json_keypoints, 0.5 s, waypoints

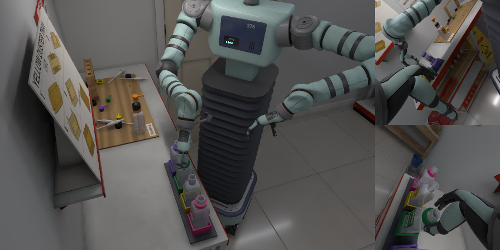R 572 4 160, 1 -2 -100, 97 26 0, 46, tips 13 10 105, 18 69 106, 4 69 105. L 337 211 182, 0 0 -100, -50 87 0, 81, tips 13 10 103, 18 -89 104, 3 -90 105. Base. Camera 1149 305 879, -68 -34 -65, -46 89 1
{"right": {"points": [571.0, 6.3, 280.4, 539.9, -4.5, 160.3, 604.1, 12.9, 160.6], "thumb": [12.6, 9.9, 104.5], "index": [17.9, 69.1, 105.8], "middle": [3.7, 68.7, 105.4]}, "left": {"points": [336.9, 210.6, 302.2, 311.9, 254.4, 182.3, 362.1, 167.2, 182.2], "thumb": [12.7, 10.3, 103.3], "index": [17.8, -89.0, 104.3], "middle": [3.5, -89.5, 105.2]}, "base": [0.0, 0.0, 0.000]}

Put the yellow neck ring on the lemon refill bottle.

{"right": {"points": [538.2, -44.1, 346.3, 494.9, -60.5, 226.4, 585.4, -41.5, 226.7], "thumb": [12.6, -3.2, 104.5], "index": [17.9, 82.1, 105.8], "middle": [3.7, 81.7, 105.4]}, "left": {"points": [336.7, 210.2, 302.3, 311.9, 254.2, 182.4, 362.0, 167.0, 182.2]}, "base": [-0.1, -0.1, 0.000]}
